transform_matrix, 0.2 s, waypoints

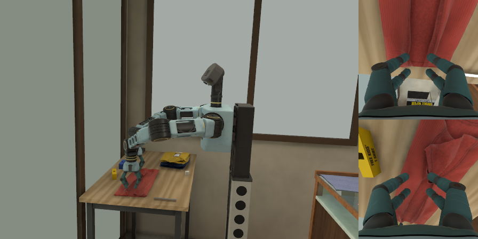R 525 -48 872, -1 -1 -100, -92 -38 1, 34, tips 19 -25 131, 19 25 131, -19 25 131, -19 -25 131. L 486 178 855, -2 0 -100, -99 -12 2, 33, tips 18 25 131, 19 -25 131, -19 -24 131, -19 24 131. Base. Camera 110 1561 1450, 9 -98 -16, -99 -10 4
right matrix: 0.381 -0.925 -0.008 0.525 -0.925 -0.381 -0.007 -0.048 0.003 0.010 -1.000 0.872; gripper: 0.034; thumb: 0.019 -0.025 0.131; index: 0.019 0.025 0.131; middle: -0.019 0.025 0.131; ring: -0.019 -0.025 0.131
left matrix: 0.125 -0.992 -0.016 0.486 -0.992 -0.125 -0.001 0.178 -0.001 0.016 -1.000 0.855; gripper: 0.033; thumb: 0.018 0.025 0.131; index: 0.019 -0.025 0.131; middle: -0.019 -0.024 0.131; ring: -0.019 0.024 0.131
base: 0.000 0.000 0.000

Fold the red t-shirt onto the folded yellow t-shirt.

right matrix: 0.349 -0.937 -0.002 0.523 -0.937 -0.349 0.003 -0.042 -0.003 0.001 -1.000 0.886; gripper: 0.035; thumb: 0.019 -0.026 0.131; index: 0.019 0.026 0.131
left matrix: 0.159 -0.987 -0.009 0.488 -0.987 -0.159 -0.001 0.180 -0.001 0.009 -1.000 0.867; middle: -0.019 -0.025 0.131
base: -0.001 0.000 0.000
